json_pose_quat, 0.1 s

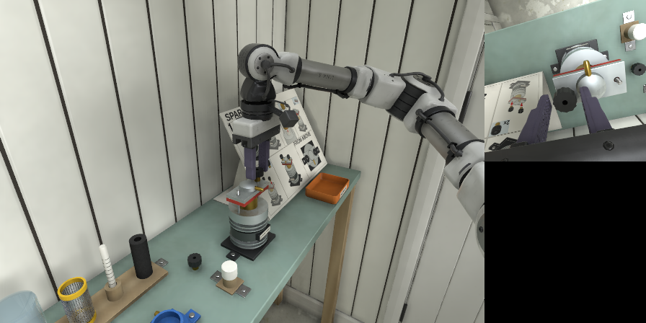R 677 64 172, 1 0 -100, -19 98 0, 38. Camera 276 469 445, 68 -61 -41, -67 -74 -2
{"arm": {"position": [0.677, 0.064, 0.172], "rotation": [0.003, -0.098, 0.995, -0.002], "gripper": 0.038}}

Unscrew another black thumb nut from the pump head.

{"arm": {"position": [0.676, 0.064, 0.173], "rotation": [0.003, -0.039, 0.999, -0.001]}}
